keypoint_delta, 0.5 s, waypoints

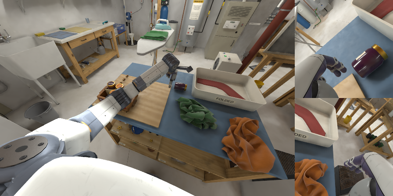R 518 300 160, 0 100 0, 76 0 65, 96, tips 15 -12 123, 21 106 124, 4 106 125, -13 107 122, -28 104 102. L 175 443 560, 0 100 -2, -41 -1 -91, 76, tips 14 -1 124, 24 -92 126, 6 -92 126, -10 -40 66, -21 -39 60. Camera 543, 0 74 68, 100 0 0

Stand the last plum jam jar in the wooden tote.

R501500500499500500499501500 L584515535509501494493499510t500500500i500500500m500500500r500500499l500500500
